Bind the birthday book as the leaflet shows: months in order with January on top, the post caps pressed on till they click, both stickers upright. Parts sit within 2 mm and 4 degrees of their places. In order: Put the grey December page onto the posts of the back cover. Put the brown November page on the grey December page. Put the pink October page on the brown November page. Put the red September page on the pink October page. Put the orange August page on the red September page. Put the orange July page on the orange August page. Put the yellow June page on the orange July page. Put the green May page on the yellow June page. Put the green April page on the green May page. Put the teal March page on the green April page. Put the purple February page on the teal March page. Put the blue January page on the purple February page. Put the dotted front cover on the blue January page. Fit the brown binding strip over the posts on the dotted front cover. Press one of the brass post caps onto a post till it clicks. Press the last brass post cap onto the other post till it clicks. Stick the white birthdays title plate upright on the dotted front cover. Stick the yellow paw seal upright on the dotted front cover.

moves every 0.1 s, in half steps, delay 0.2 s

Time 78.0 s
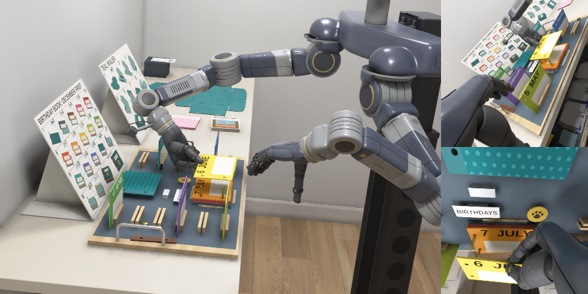C520 R499665675582513444506595530000t515540623i517551625m506545563r490543556l478542551e514612745 L544639585482597518570526433096t515512623i521394624m504394625r487393622l472396602e633636572

R494524500508490506500
R496522500506492504500
R500514502504498502500
R502510502
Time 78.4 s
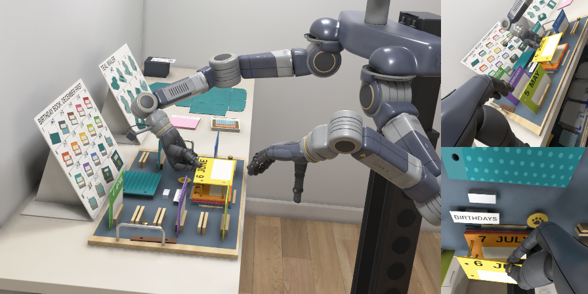C520 R498669675584517448502594534000t515540623i517551625m506545563r490543556l478542551e514612741 L544639585482597518570526433096t515512623i521394624m504394625r487393622l472396602e633636572

R502510502504500500500
R502512502506500500500
R502512500508500500500
hold
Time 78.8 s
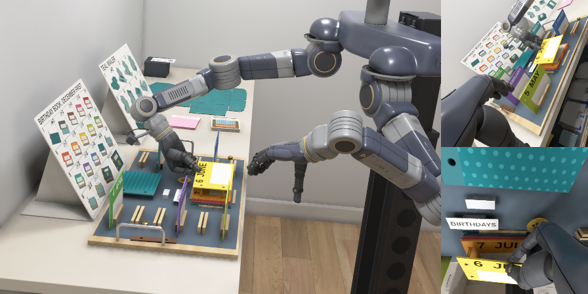C520 R497672675584519449501593537000t515540623i517551625m506545563r490543556l478542551e514613738 L544639585482597518570526433096t515512623i521394624m504394625r487393622l472396602e633636572

hold
hold
R502500502502500500500t505518493i504480491
R502500502506500500500t501506498i501493498
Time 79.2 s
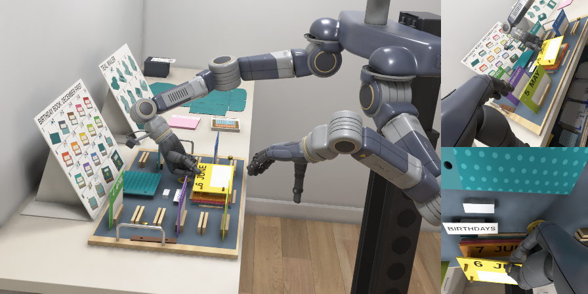C520 R497673675584521450501592539000t515540623i517551625m506545563r490543556l478542551e514613737 L544639585482597518570526433096t515512623i521394624m504394625r487393622l472396602e633636572

R502500502t500499500i500501500
R500498506t500498500i500502500
R493496524500500508500t500498500i499506501e497486520
R484494539501500518500t501498499i499506500e499474546
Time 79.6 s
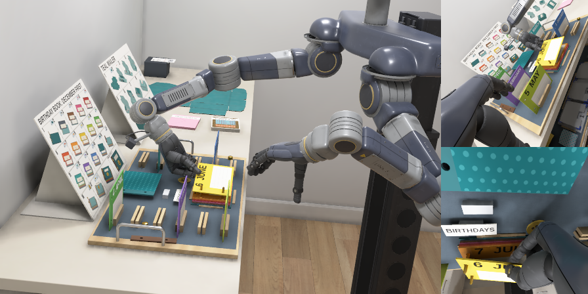C520 R497674675584522450501591542000t514537624i517551625m506545563r490543556l478542551e514613736 L544639585482597518570526433096t515512623i521394624m504394625r487393622l472396602e633636572

R478490539502500526500t501491500i498516500m500499505r500498503l501498504e499470550
R479486523500498530500t501492500i499511499m500500506r500497504l500499503e500468540
R491478489500496532500t500496501i499510499m500499505r500499505l501498506
R504472460500494534500i500504499m500500502r500499503l500499503
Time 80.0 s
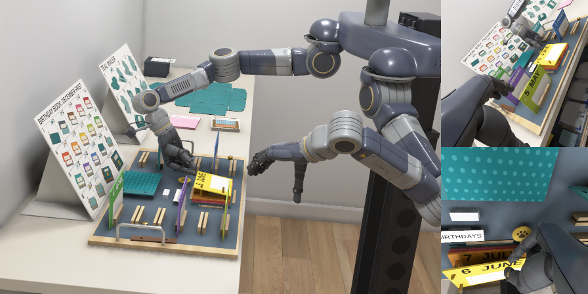C520 R493673682580535451487590543006t515531624i516559627m506544565r490542558l478541553e513608744 L544639586482597518570526433096t515512623i521394624m504394625r487393622l472396602e633637571

R518470439500492536500i500501500m500500502l500500503
R526468429500492536500m500500502r500500502l500500502
R530468426500494536500m500500502r500500502e495454478 Le498498498
R532468426500494536500m500500502r500500502l501500502e496450470
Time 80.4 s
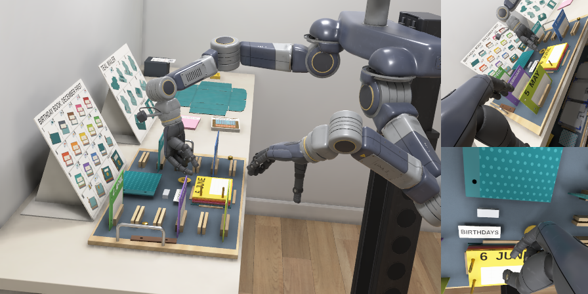C520 R494668672570555455462583541010t515529625i516565625m506544570r490540562l478540557e513600748 L544639585482597518570526433096t515512623i521394624m504394625r487393622l472396602e633637572

R534468428498492536500m500500502r500500502e496454462
R538468428498492536500m500500502r500500502e499456456
R538470432498492536500m500500502r500500502l500499501e501456450
R538472436498492536500m500500502e503462444
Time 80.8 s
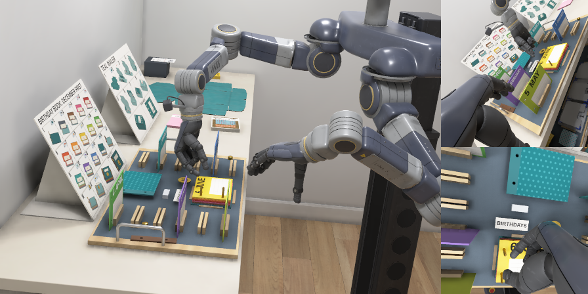C520 R502661653553574458436567537010t515529625i516564625m506544572r490540565l479540559e512587739 L544639585482597518570526433096t515512623i521394624m504394625r487393622l472396602e633636572

R536474440496490536500e507462446
R535478444496490534500e509464446
R535482450496490534500e511470447
R533486454494488534500e513474449
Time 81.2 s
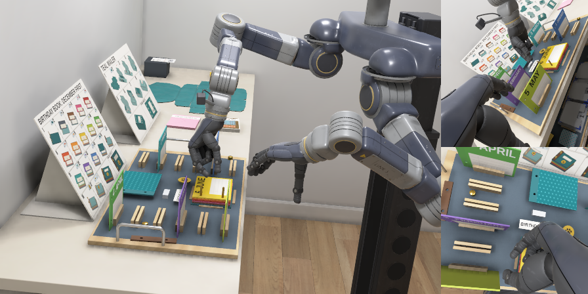C520 R508656641536584460419550531010t515529625i516564625m506544574r490540566l478539560e513580730 L544639585482597518570526433096t515512623i521394624m504394625r487393622l472396602e633637571

R533490458492486534500
R530494464494486534500
R526500469492486534500
R524504473492486534500
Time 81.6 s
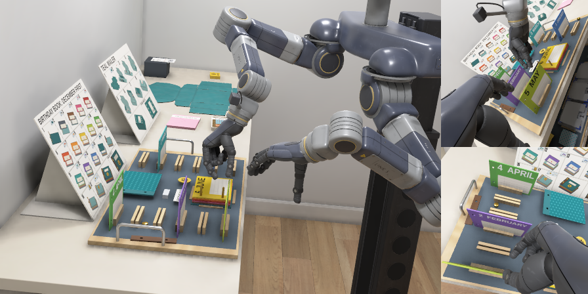C520 R515654629515590459405525520010t515529625i516564625m506544574r490540566l478539560e517574716 L544639585482597518570526433096t515512623i521394624m504394625r487393622l472396602e633636571

R519512481492484532500
R515516487492484530500
R508510494495490518500
hold
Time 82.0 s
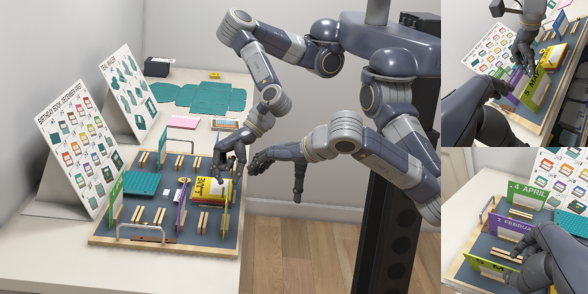C520 R518656624501589455401505509010t515529625i516564625m506544574r490540566l478539560e518574710 L544639585482597518570526433096t515512623i521394624m504394625r487393622l472396602e633636571

hold
R502510504t500505500i500497500
R504520504i500496500
R504520502t500505500i500496500
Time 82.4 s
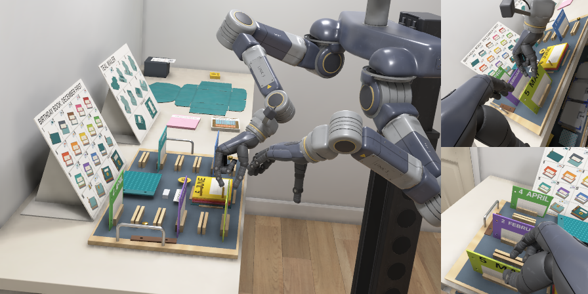C520 R518657624497588453400500506010t515529625i516564625m506544574r490540566l478539560e519575708 L544639585482597518570526433096t515512623i521394624m504394625r487393622l472396602e633636571

R502514502t500505500i500496500
R500510502t500505500i500496500e496516500
R500504502498502500500t500505500i500496500e494520504
Rt500505500i501495500
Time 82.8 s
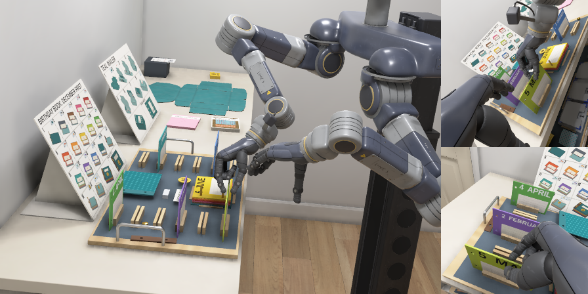C520 R519661624498589454400500506001t515536625i516559625m506544574r490540566l478539560e518578707 L544639585482597518570526433096t515512623i521394624m504394625r487393622l472396602e633636571

Rt500505500i501495500
Ri501495500
R502496502t501510496i501491496m500500499r500500499l500500499
R502478502t502520491i503482491m500500497r500500497l501500497e495502512
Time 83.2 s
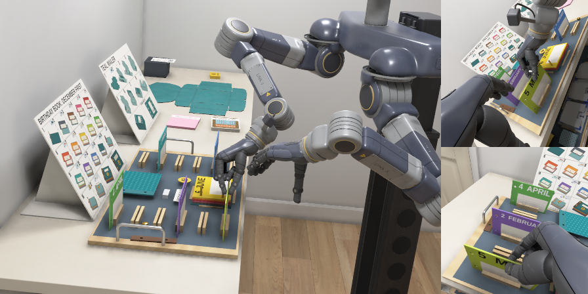C520 R518661624497588453400501507000t515540625i516555626m506544574r490540566l478539560e517581708 L544639585482597518570526433096t515512623i521394624m504394625r487393622l472396602e633636572

R502460504500500498500t503528486i505475486
R499462512501498488500t503526487m500500497r500500497l501501497
R495472518499498476500t503525488m500500497r500500497l501501497
R492484528498498468500m500500497
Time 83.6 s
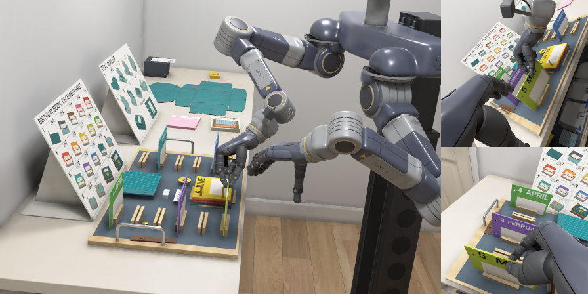C520 R518655624501588453400504506000t515543624i516554625m506544571r490540563l479539557e516579712 L544639585482597518570526433096t515512623i521394624m504394625r487393622l472396602e633636571

R492490538498498464500m500500497r500500497l500500498e488498571
R491494546500500464500m500500497r500500497l500500498e492498570
R489498549500502464500
R489502551502502464500t504525488m500500497r500501498l500501498
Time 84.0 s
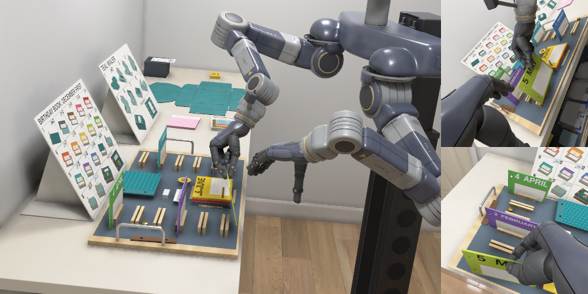C520 R517653631521586453404527506000t515543624i516554625m506544568r490540560l479540554e514578723 L544639585482597518570526433096t515512623i521394624m504394625r487393622l472396602e633636571

R487502551502502464500
R485504551502504464500e501522558
R483506553504504466500m500501498r499501499l500501499
R481508553506506466500
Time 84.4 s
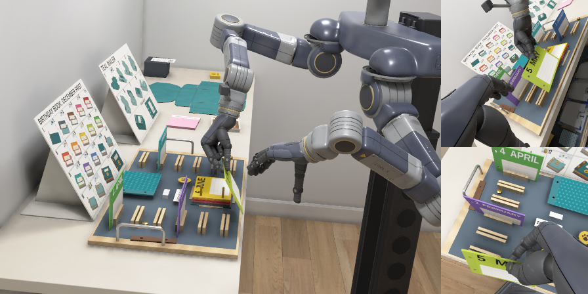C520 R515653641543577453415552508000t515543624i516554625m507544565r490541558l479541552e513582738 L544639585482597518570526433096t515512623i521394624m504394625r487393622l472396602e633636571

R481510553506506464500
R481510551504506464500r500501499
R479512549506508466500
R477514547506508466500e503526516
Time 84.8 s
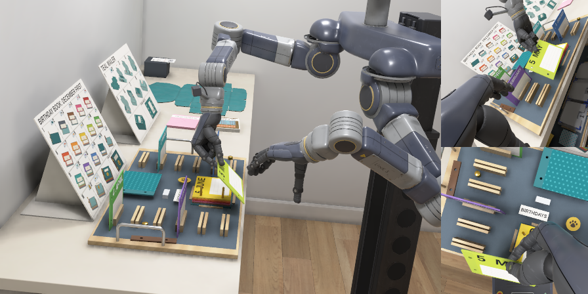C520 R511655653560565453432572514000t515543624i516554625m507545563r490542557l478541551e514589749 L544639585482597518570526433096t515512623i521394624m504394625r487393622l472396602e633637571

R477516547506508466500
R477516545506508466500
R477516543506508466500
R478518541506508466500
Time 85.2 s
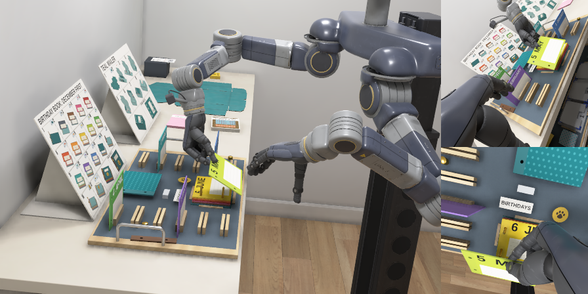C520 R506658664573548451457588522000t515543624i516554625m507545563r490542556l478541551e514597753 L544639585482597518570526433096t515512623i521394624m504394625r487393622l472396602e633636572

R478520537506508466500
R480520533504508466500e495528476
R482522529504508466500e496522470
R485524525504508466500e496528462
